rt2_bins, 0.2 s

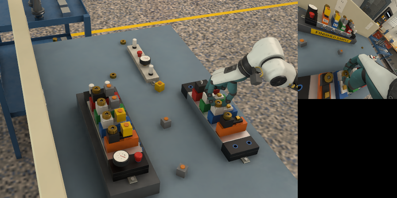R 598 -328 113, 0 0 -100, 79 -61 0, 17, tips 16 31 124, 24 64 126, 7 64 125, -10 40 62, -21 39 56. Base. Camera 1133 430 858, -28 -72 -64, -94 34 3

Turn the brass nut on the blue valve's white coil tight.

0 128 128 128 128 128 134 248 128 128 128 128 128 128 128 128 128 128 128 127 128 128 127 128 128 128
